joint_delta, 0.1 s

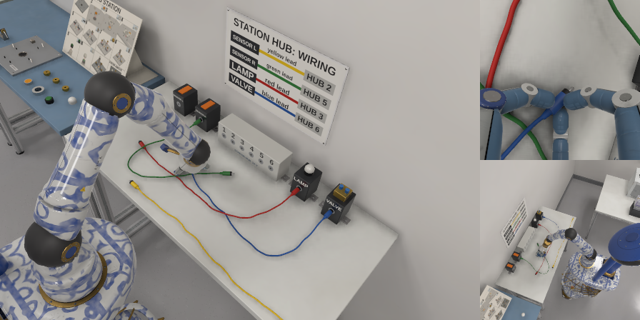R joints -11 35 -15 117 -98 -39 110, 543 115 8, 31 50 -81, 95 -10 30, 13, tips 0 -15 132, 11 7 131, -13 8 132. Torso joints 537. Base. Camera -17 -563 970, 53 43 -73, 68 -73 6

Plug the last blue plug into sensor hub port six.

R499498500501499501501487t500503499i498498499m505496498 B500500500
